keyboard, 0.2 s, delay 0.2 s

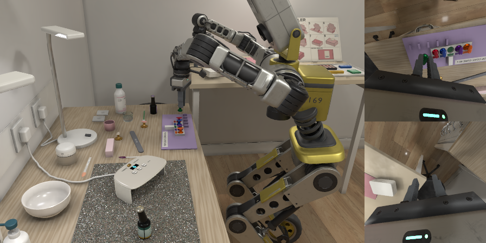R 82 396 1553, 0 100 0, -62 0 -78, 35. L -2 483 1231, 0 100 0, -33 0 -94, 12. Base. Camera 1314, 0 42 91, 100 0 0

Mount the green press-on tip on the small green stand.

L> a1 f12 s28 q8 x2
